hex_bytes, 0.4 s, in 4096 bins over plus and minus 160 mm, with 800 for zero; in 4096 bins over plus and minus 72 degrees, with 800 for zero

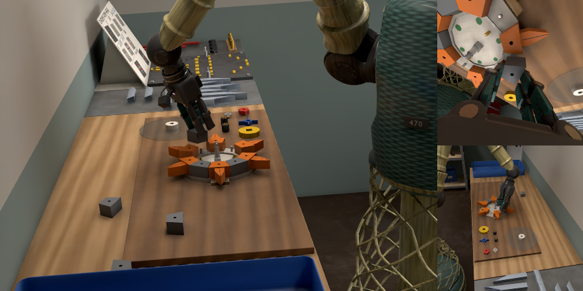R -86 595 1698, 31 93 20, -55 0 84, 34. Camera 704, -2 36 93, 100 6 0

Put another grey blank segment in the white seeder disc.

83B7EB8528097F4807FFF
